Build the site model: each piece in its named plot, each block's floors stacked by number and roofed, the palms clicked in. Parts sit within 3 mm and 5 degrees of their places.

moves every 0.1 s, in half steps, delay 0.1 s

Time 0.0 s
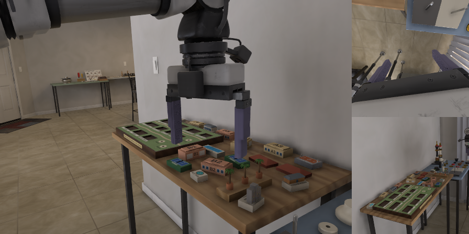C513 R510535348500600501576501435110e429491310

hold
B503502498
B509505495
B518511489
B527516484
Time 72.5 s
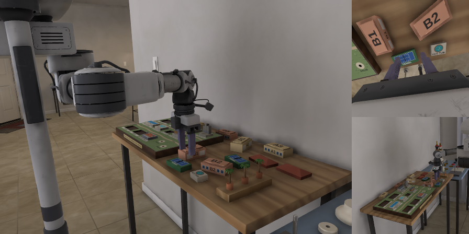C513 R507575450502600502544501410053e463513371

R529528417498502503500e456510479
R523526432e470504487
R515520456497502500500e482502491
R507512480e492502497
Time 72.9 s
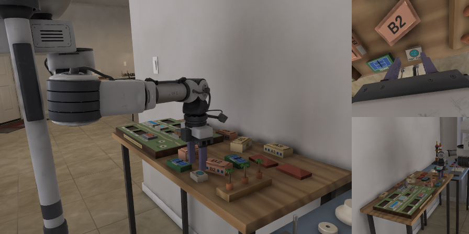C513 R513581434500600501543501410053e453515366

R503502492
hold
R500500500
hold
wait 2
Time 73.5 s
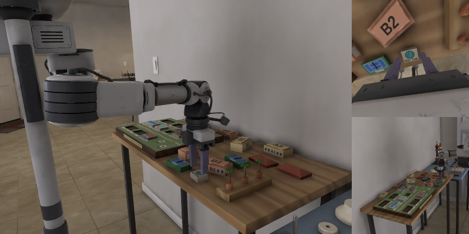C513 R513582432500600500542500409053e452515366

R500504500
R500510500
R500518500
R500524500
R500520500
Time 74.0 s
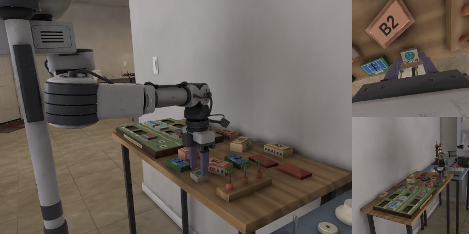C513 R513584432500600500542500409053e452517366

R500512500
hold
hold
R500500500500500500481
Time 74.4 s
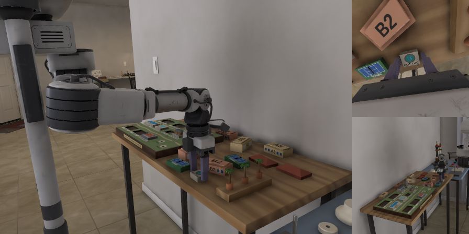C513 R513587432500600500542500409053e452518366

hold
hold
hold
hold
hold
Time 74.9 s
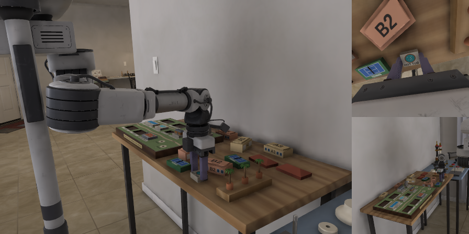C513 R513587432500600500542500409043e452518366

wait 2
R500490503
R500478507
R495460524
R490444543
